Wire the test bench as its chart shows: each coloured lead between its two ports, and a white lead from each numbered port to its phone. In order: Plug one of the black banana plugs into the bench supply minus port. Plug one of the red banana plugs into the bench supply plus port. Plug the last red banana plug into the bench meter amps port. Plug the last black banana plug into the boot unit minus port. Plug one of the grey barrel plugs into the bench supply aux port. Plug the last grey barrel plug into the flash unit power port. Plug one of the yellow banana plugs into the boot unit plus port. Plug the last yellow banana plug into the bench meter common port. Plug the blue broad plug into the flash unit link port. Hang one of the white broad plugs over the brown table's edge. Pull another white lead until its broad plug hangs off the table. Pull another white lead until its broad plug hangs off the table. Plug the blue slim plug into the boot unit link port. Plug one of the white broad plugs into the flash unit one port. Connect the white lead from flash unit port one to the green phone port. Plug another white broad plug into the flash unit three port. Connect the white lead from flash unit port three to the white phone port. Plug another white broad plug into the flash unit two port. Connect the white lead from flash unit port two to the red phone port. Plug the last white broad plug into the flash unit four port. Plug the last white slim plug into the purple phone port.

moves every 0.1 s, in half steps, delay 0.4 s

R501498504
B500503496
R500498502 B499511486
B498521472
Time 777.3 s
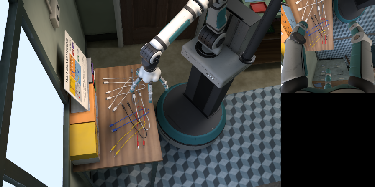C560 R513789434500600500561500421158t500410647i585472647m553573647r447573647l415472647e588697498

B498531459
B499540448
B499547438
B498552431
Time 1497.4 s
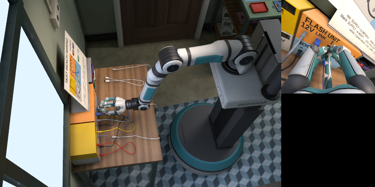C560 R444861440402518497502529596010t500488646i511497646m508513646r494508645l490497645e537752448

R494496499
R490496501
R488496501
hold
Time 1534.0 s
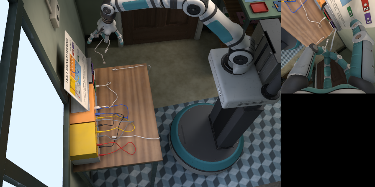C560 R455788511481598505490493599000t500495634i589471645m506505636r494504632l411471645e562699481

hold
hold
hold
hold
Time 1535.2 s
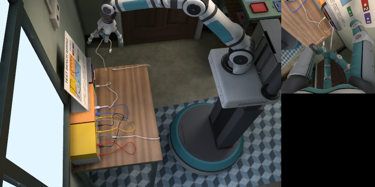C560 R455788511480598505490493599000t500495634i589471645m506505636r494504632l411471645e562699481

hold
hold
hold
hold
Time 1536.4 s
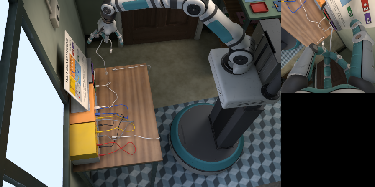C560 R455788511480598505490493599000t500495634i589471645m506505636r494504632l411471645e562699481

hold
hold
hold
hold
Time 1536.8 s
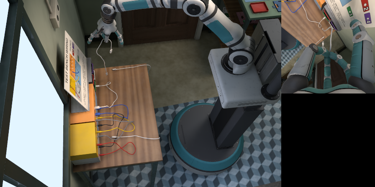C560 R455788511480598505490493599000t500495634i589471645m506505636r494504632l411471645e562699481

hold
hold
hold
hold
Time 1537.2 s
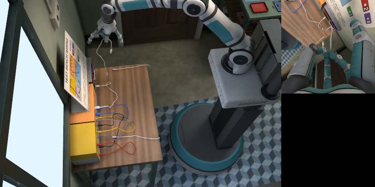C560 R455788511480598505490493599000t500495634i589471645m506505636r494504632l411471645e562699481

hold
hold
R494504499
R484512500498500498500
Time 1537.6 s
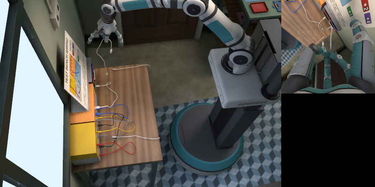C560 R455788511480598505490493599000t500495634i589471645m506505636r494504632l411471645e562699481

R472522501499500494500
R468530500499500494500
R476534499
R490534501498500500500
R500534500
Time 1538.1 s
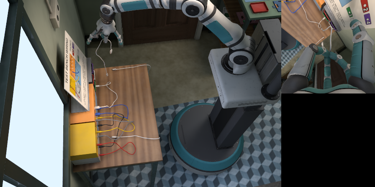C560 R453790511481598505490493599000t500495634i589471645m506505636r494504632l411471645e560701481

R508536499500502500500
R522540499500504498500
R539542497498504498500
R559542495499508496500
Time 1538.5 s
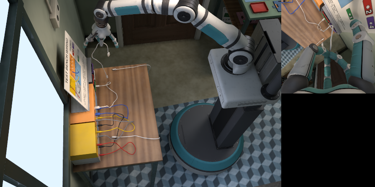C560 R448798511485599503490495599000t500495634i589471645m506505636r494504632l411471645e553711482

R579542494497512494500
R588546491497514494500
R590550489497516496500
R591552485497520494500
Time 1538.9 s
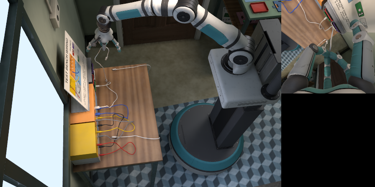C560 R453808510486599503493496600000t500495634i589471645m506505636r494504632l411471645e555708482

R591552483497522494500
R591552483497520494500
R593554483497520494500
R591554483497522494500
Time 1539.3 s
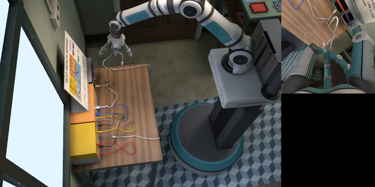C560 R472819508491600502504498600000t500495634i589471645m506505636r494504632l411471645e561700482

R589554483497522494500
R587552485499520494500
R586550487499518496500
R580548488498516498500
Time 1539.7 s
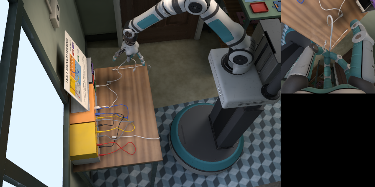C560 R492831505495600501520500598000t500495634i589471645m506505636r494504632l411471645e565696482

R572550489500514498500
R551564492500510498500
R531578496500506498500
R512586498
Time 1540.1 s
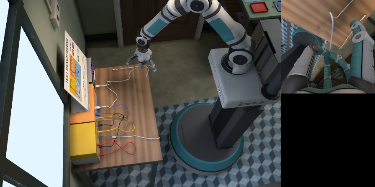C560 R509841502499600500533500594000t500495634i589471645m506505636r494504632l411471645e566696483

R502586498
R496582498500500502500
R494578499
R490570499
